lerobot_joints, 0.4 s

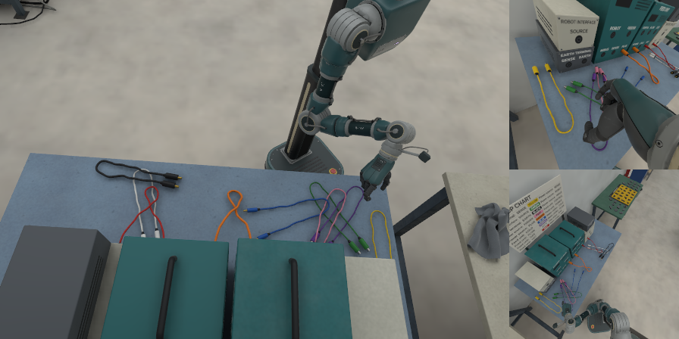R joints 6 12 -12 123 -28 -110 94, 464 -241 127, 38 3 -93, 6 -100 -1, 33, tips 16 14 113, 15 81 116, 6 43 74, -10 40 66, -22 39 60. Torso joints 785. Base. Camera 597 -904 1108, -37 32 -87, 54 84 8
{"j1.pos": 5.7, "j2.pos": 12.3, "j3.pos": -12.5, "j4.pos": 123.0, "j5.pos": -28.4, "j6.pos": -109.8, "j7.pos": 93.8, "grip.pos": 35, "thumb_x.pos": 15.6, "thumb_y.pos": 13.8, "thumb_z.pos": 113.3, "index_x.pos": 15.5, "index_y.pos": 81.1, "index_z.pos": 115.6, "middle_x.pos": 6.4, "middle_y.pos": 43.4, "middle_z.pos": 74.3, "ring_x.pos": -9.9, "ring_y.pos": 40.1, "ring_z.pos": 65.9, "little_x.pos": -21.5, "little_y.pos": 39.2, "little_z.pos": 59.6, "t1.pos": 785.1, "forward.pos": 0.0, "left.pos": 0.0, "turn_left.pos": 0.0}

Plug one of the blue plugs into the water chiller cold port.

{"j1.pos": 5.5, "j2.pos": 15.6, "j3.pos": 0.3, "j4.pos": 118.7, "j5.pos": -25.5, "j6.pos": -107.4, "j7.pos": 94.8, "grip.pos": 22, "thumb_x.pos": 17.0, "thumb_y.pos": 22.4, "thumb_z.pos": 106.4, "index_x.pos": 17.1, "index_y.pos": 71.0, "index_z.pos": 107.4, "middle_x.pos": 6.5, "middle_y.pos": 43.5, "middle_z.pos": 74.2, "ring_x.pos": -9.9, "ring_y.pos": 40.0, "ring_z.pos": 65.9, "little_x.pos": -20.5, "little_y.pos": 39.2, "little_z.pos": 59.6, "t1.pos": 784.9, "forward.pos": -0.1, "left.pos": -0.2, "turn_left.pos": 0.0}
